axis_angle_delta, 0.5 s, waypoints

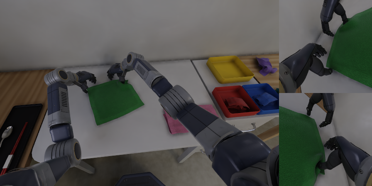R 693 77 780, 17 3 -98, 43 90 10, 64, tips 15 5 124, 21 84 125, 4 84 125, -13 85 122, -28 87 109. L 645 233 788, 14 3 -99, -86 49 -11, 60, tips 15 -9 125, 21 -84 125, 4 -84 125, -12 -85 122, -28 -87 109. Base. Head -6 52. Camera 109 -7 1371, 62 -6 -78, -10 -100 0

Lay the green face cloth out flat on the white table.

right position: -0.2 -0.7 -0.2; rotation: -0.05 0.07 1.00 2.4; gripper: 5.8; thumb: 0.1 0.7 0.0; index: 0.0 0.0 0.0; middle: 0.0 0.0 0.0; ring: 0.0 0.0 -0.1; little: 0.0 0.0 0.0
left position: 0.0 0.0 0.3; rotation: 0.12 -0.35 -0.93 0.5; gripper: 6.0; thumb: 0.0 0.0 0.0; index: 0.0 0.0 0.0; middle: 0.0 0.0 0.0; ring: -0.1 0.0 0.0; little: 0.0 0.0 0.0
base: 0.0 0.0 0.0
